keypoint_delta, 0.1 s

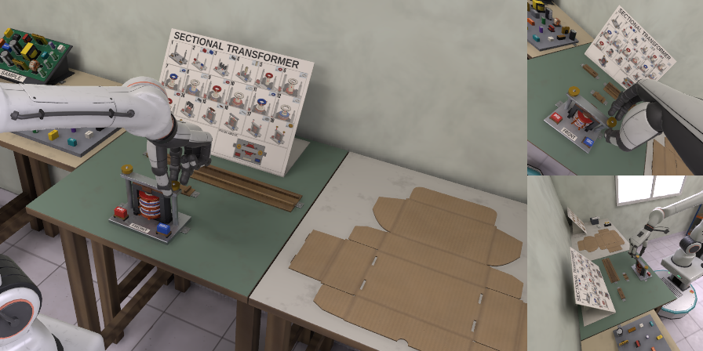R -154 768 1025, 1 100 -1, 33 1 94, 31, tips 21 40 176, 34 93 178, 9 93 177, -14 57 94, -30 55 85. Base. Camera 899, 3 58 81, 100 -5 0

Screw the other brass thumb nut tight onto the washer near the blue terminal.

R502499500508501504487501499t500500500m500500500l500500500
